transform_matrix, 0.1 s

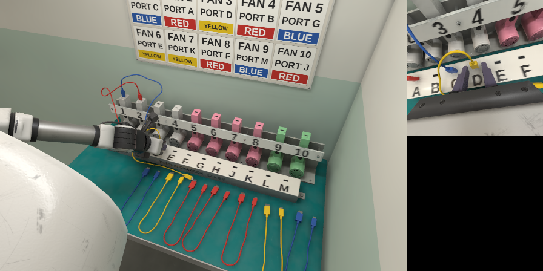R 754 162 58, 70 3 -72, 3 -100 0, 30. Base. Camera 186 -261 691, 69 31 -65, 40 -92 -1
matrix: 0.716 0.035 0.698 0.754 0.023 -0.999 0.026 0.162 0.698 -0.002 -0.716 0.058; gripper: 0.030
base: 0.000 0.000 0.000

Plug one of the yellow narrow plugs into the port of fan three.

matrix: 0.717 0.034 0.696 0.749 0.023 -0.999 0.026 0.163 0.697 -0.003 -0.717 0.063
